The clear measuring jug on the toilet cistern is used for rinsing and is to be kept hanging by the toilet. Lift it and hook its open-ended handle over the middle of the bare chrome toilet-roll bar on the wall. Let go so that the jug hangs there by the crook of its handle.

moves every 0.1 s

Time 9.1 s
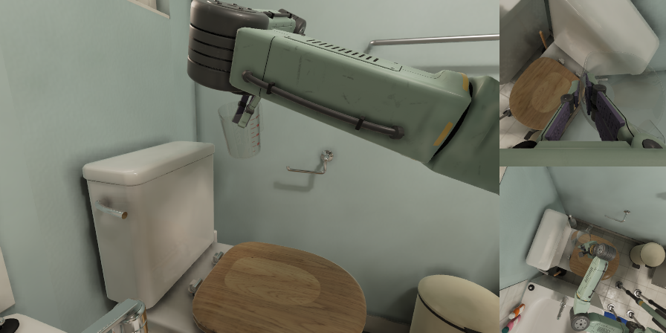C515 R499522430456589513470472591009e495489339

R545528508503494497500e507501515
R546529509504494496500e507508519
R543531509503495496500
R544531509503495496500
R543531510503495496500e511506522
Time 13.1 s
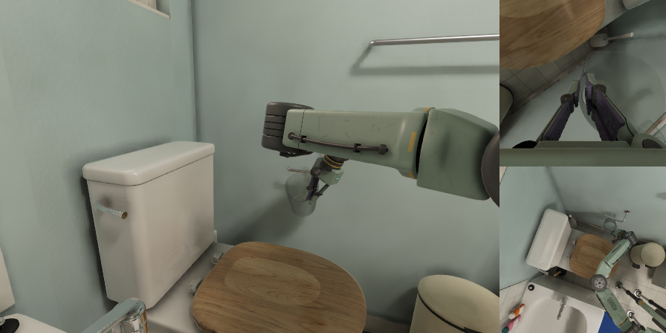C515 R556590465469591527441459569009e521519378

hold
hold
hold
hold
hold
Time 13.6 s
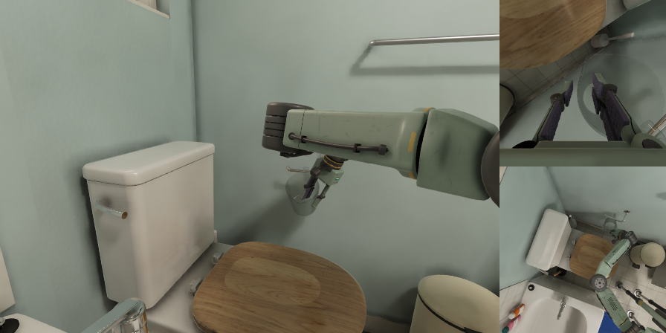C515 R556591465469591527441459570038e521520378

hold
R500496498
R500489494
R501479488
R502471483
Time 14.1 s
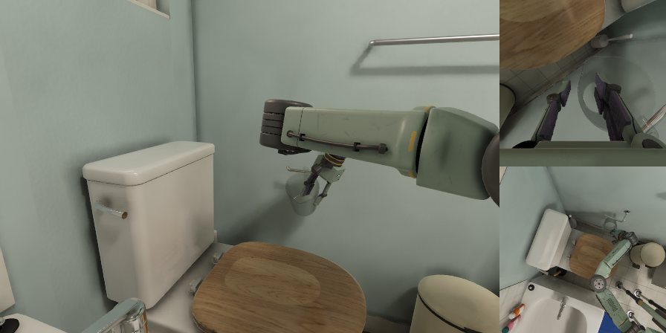C515 R556586462469591527441459570042e519517377

R502466478502501498500
R502466474504503494500e473483476
R501469471506505490500e466486467
R501472469507506488500e464494462
R501477470506506489500
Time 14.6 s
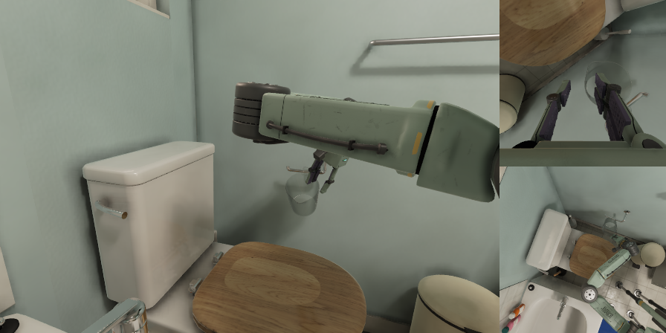C515 R558570449481591536441460570042e505511363

R500482474505505491500
R500490482504503493500
R500496491
hold
R500500500
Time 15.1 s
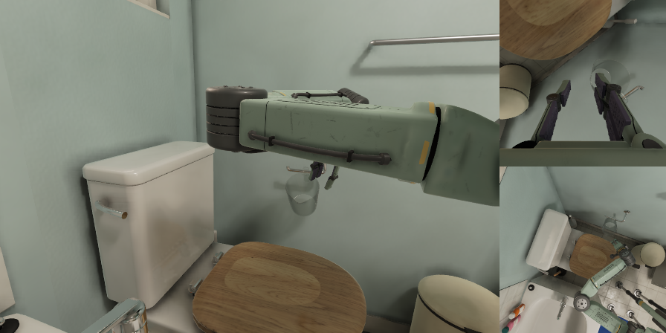C515 R558565441492590543440461570042e497512353

hold
hold
hold
hold
hold
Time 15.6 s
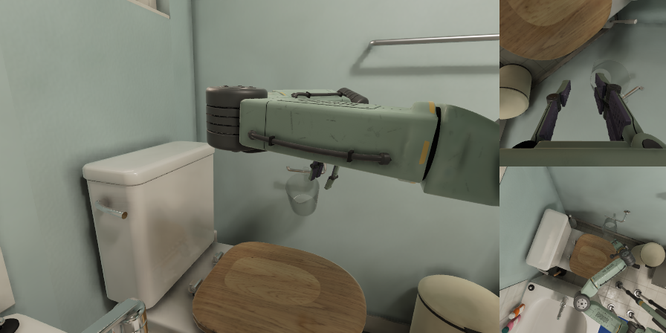C515 R558565441492590542440462570042e497512353

hold
hold
hold
hold
hold
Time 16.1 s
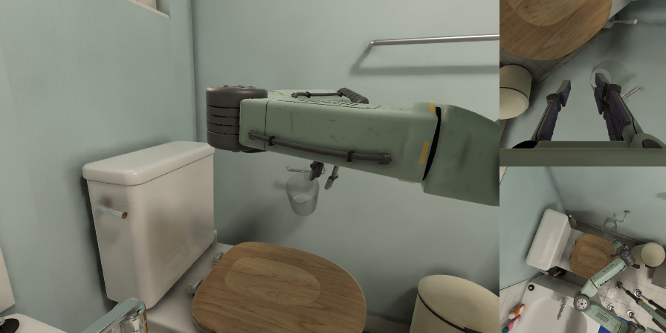C515 R558565441492590542440462570042e497512353

done
